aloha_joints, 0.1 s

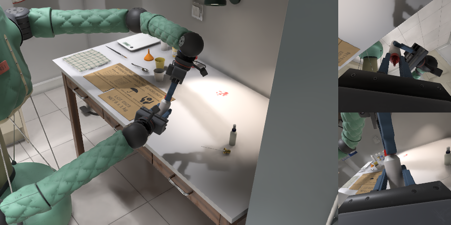R joints 52 44 -50 103 121 -36 140, 828 -73 187, 26 96 -10, 94 -27 -22, 37. L joints 90 20 -79 76 114 -94 -118, 845 -59 238, -31 -33 -89, 10 -94 31, 25. Torso joints 529. Camera 1090 -1217 1014, -17 80 -58, 98 21 1
[1.578, 0.353, -1.376, 1.328, 1.982, -1.644, -2.059, 0.23, 0.907, 0.771, -0.875, 1.805, 2.107, -0.623, 2.445, 0.34, 0.529]

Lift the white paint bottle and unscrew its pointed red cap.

[1.625, 0.359, -1.448, 1.327, 2.039, -1.607, -1.637, 0.18, 0.915, 0.775, -0.882, 1.808, 2.103, -0.614, 2.456, 0.30, 0.527]
